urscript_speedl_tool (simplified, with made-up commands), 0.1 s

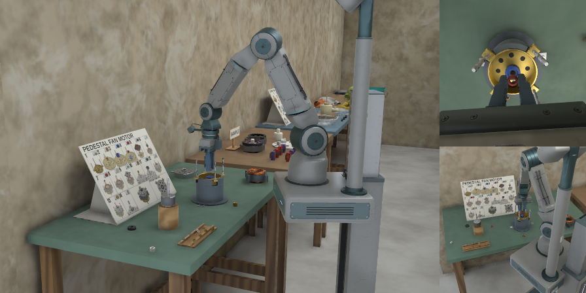R -34 494 1937, -1 100 1, 39 0 92, 17. Base. Camera 1450, 0 21 98, 100 -1 0

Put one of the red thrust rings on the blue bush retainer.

speedl(in_tool([-0.003, -0.006, 0.007, -0.02, -0.03, 0.00]), a=5)
rq_move(222)
set_base([0.000, 0.000, 0.00])
